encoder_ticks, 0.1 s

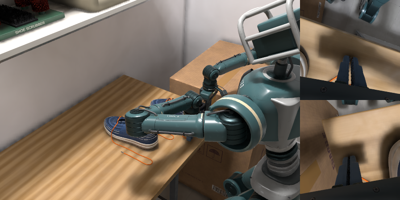R joints 74 43 -90 116 75 -86 63, 383 -146 16, -1 -1 -100, -19 98 -1, 3. L joints 82 34 -102 127 74 -82 109, 311 90 19, 1 1 -100, -24 97 1, 6. Torso joints 366. Base. Camera -278 889 919, 59 -56 -57, -70 -71 -3
2889,2535,1023,3363,2903,1070,2760,3,2978,2430,890,3489,2892,1117,3290,6,366,0,0,2048

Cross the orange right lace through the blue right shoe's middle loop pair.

2884,2531,1022,3361,2898,1073,2776,14,2971,2424,889,3482,2886,1119,3306,14,366,0,0,2048
